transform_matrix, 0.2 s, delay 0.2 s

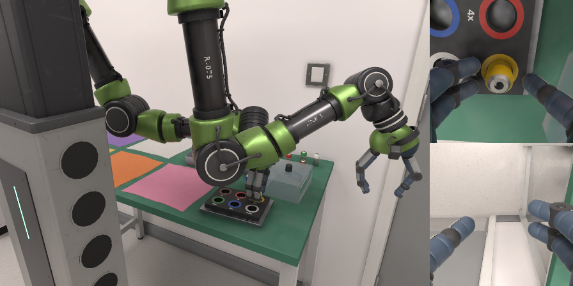R 340 -542 152, 0 0 -100, -17 98 0, 49, tips 0 -34 146, 12 33 147, -12 33 147. L 323 -246 49, 0 0 -100, 100 9 0, 39, tips 0 29 145, 12 -27 146, -12 -28 146. Base. Camera -339 -539 469, 78 53 -35, 56 -83 0
right matrix: -0.985 -0.174 0.002 0.340 -0.174 0.985 0.002 -0.542 -0.002 0.002 -1.000 0.152; gripper: 0.049; thumb: 0.000 -0.034 0.146; index: 0.012 0.033 0.147; middle: -0.012 0.033 0.147
left matrix: -0.091 0.996 -0.002 0.323 0.996 0.091 -0.002 -0.246 -0.002 -0.002 -1.000 0.049; gripper: 0.039; thumb: 0.000 0.029 0.145; index: 0.012 -0.027 0.146; middle: -0.012 -0.028 0.146
base: 0.000 0.000 0.000

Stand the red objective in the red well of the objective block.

right matrix: -0.985 -0.174 0.002 0.340 -0.174 0.985 0.001 -0.542 -0.002 0.001 -1.000 0.152; gripper: 0.048; thumb: 0.000 -0.033 0.146; index: 0.012 0.032 0.147; middle: -0.012 0.032 0.147
left matrix: -0.091 0.996 -0.002 0.324 0.996 0.091 -0.002 -0.234 -0.002 -0.002 -1.000 0.095; gripper: 0.040; index: 0.012 -0.028 0.146
